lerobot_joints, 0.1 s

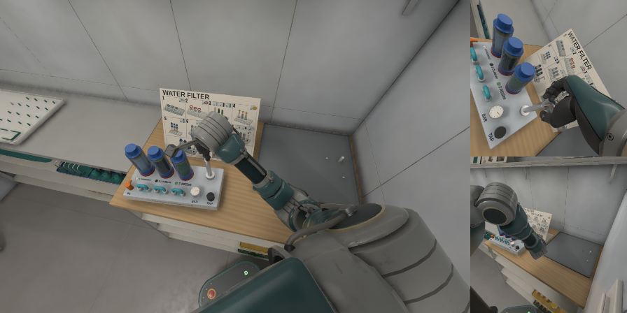R joints 19 17 -21 123 9 -102 25, 486 -105 224, -4 -3 -100, 100 2 -4, 27, tips 15 25 124, 24 66 125, 6 68 125, -10 42 59, -22 41 53. Torso joints 829. Base. Head -27 56. Camera 116 -35 739, 50 -25 -83, -45 -89 0
{"j1.pos": 18.6, "j2.pos": 17.3, "j3.pos": -21.4, "j4.pos": 123.4, "j5.pos": 9.2, "j6.pos": -102.1, "j7.pos": 25.4, "grip.pos": 28, "thumb_x.pos": 14.5, "thumb_y.pos": 25.5, "thumb_z.pos": 124.4, "index_x.pos": 24.0, "index_y.pos": 66.2, "index_z.pos": 125.1, "middle_x.pos": 6.0, "middle_y.pos": 68.3, "middle_z.pos": 125.4, "ring_x.pos": -10.3, "ring_y.pos": 41.8, "ring_z.pos": 59.1, "little_x.pos": -21.9, "little_y.pos": 40.7, "little_z.pos": 53.2, "t1.pos": 829.4, "forward.pos": 0.0, "left.pos": 0.0, "turn_left.pos": 0.0, "pan.pos": -26.9, "tilt.pos": 55.7}

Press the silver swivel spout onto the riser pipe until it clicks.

{"j1.pos": 17.1, "j2.pos": 17.9, "j3.pos": -20.9, "j4.pos": 125.1, "j5.pos": 8.7, "j6.pos": -99.8, "j7.pos": 25.7, "grip.pos": 29, "thumb_x.pos": 14.3, "thumb_y.pos": 25.7, "thumb_z.pos": 124.4, "index_x.pos": 24.0, "index_y.pos": 67.0, "index_z.pos": 125.3, "middle_x.pos": 6.0, "middle_y.pos": 68.4, "middle_z.pos": 125.0, "ring_x.pos": -10.4, "ring_y.pos": 41.4, "ring_z.pos": 63.3, "little_x.pos": -21.3, "little_y.pos": 39.6, "little_z.pos": 56.9, "t1.pos": 829.4, "forward.pos": 0.0, "left.pos": 0.0, "turn_left.pos": 0.0, "pan.pos": -26.8, "tilt.pos": 55.7}
